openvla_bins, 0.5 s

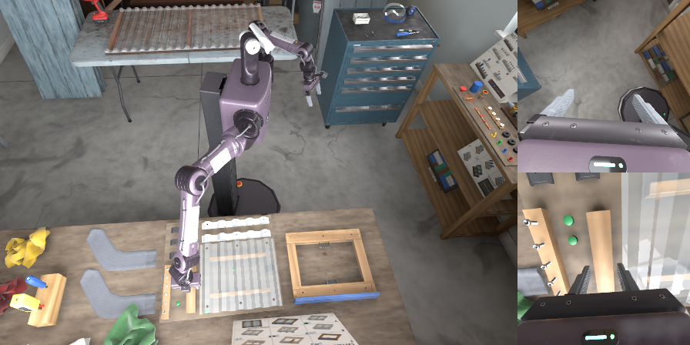R -290 485 1306, -1 57 82, 99 -8 7, 49. L 325 -431 1783, 31 69 66, -50 70 -50, 110. Base. Camera 1404, 2 -58 -82

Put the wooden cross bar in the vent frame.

127 130 132 127 126 127 113 128 128 128 128 128 128 255 128 128 128
